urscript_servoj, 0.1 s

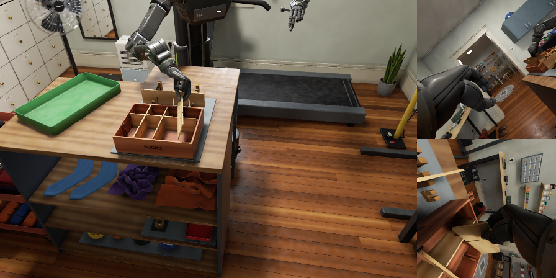R joints 35 48 -12 82 61 -61 -63, 632 -428 719, 48 -36 -80, 62 79 2, 0, tips 9 35 104, 18 44 105, 7 47 106, -9 36 47, -18 36 42. L joints 120 77 -133 118 31 12 57, 517 200 832, 46 -53 -71, -47 53 -70, 20, tips 13 -23 104, 19 -55 106, 6 -55 105, -8 -34 55, -18 -33 50. Torso joints 756. Base. Camera 1516 -810 1320, -67 37 -64, 50 86 -2
servoj([0.6098, 0.8429, -0.2077, 1.4316, 1.0627, -1.0564, -1.1039]) # right
rq_move(255) # right
set_thumb([0.009, 0.035, 0.104]) # right
set_index([0.018, 0.044, 0.105]) # right
set_middle([0.007, 0.047, 0.106]) # right
set_ring([-0.009, 0.036, 0.047]) # right
set_little([-0.018, 0.036, 0.042]) # right
servoj([2.0982, 1.3460, -2.3155, 2.0554, 0.5372, 0.2084, 0.9947]) # left
rq_move(193) # left
set_thumb([0.013, -0.023, 0.104]) # left
set_index([0.019, -0.055, 0.106]) # left
set_middle([0.006, -0.055, 0.105]) # left
set_ring([-0.008, -0.034, 0.055]) # left
set_little([-0.018, -0.033, 0.050]) # left
set_torso([0.756])
set_base([0.000, 0.000, 0.0000])

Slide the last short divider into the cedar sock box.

servoj([0.5672, 0.8407, -0.1733, 1.4619, 1.0476, -1.0129, -1.0449]) # right
set_thumb([0.019, 0.066, 0.086]) # right
set_index([0.017, 0.032, 0.099]) # right
set_middle([0.004, 0.028, 0.094]) # right
set_ring([-0.009, 0.035, 0.047]) # right
rq_move(192) # left
set_little([-0.018, -0.033, 0.049]) # left
set_base([0.000, 0.000, 0.0003])
